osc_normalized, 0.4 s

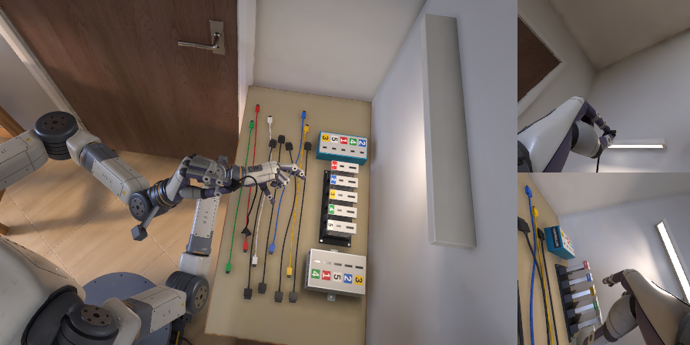R 635 -375 929, 4 -80 -59, 78 -35 52, 96, tips 15 -12 123, 23 103 125, 7 106 125, -10 40 66, -22 39 60. L 441 -300 1277, 33 -93 18, -32 -29 -90, 0, tips 16 -35 124, 17 -53 126, 7 -45 63, -10 -43 56, -22 -42 51. Base. Camera 207 -480 2000, 37 17 -91, 50 -86 4

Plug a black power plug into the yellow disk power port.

[-0.021, 0.050, -0.058, -0.097, 0.084, 0.042, -0.59, 0.000, 0.107, 0.013, -0.002, -0.084, 0.010, 0.000, -0.074, 0.002, 0.000, 0.000, 0.000, 0.000, 0.000, 0.000, 0.000, 0.000, 0.000, 0.000, 0.000, 0.000, 1.00, 0.000, 0.000, 0.000, 0.000, 0.000, 0.000, 0.000, 0.000, 0.000, 0.000, 0.000, 0.000, 0.000, 0.000, 0.000, 0.000, 0.000, 0.000]
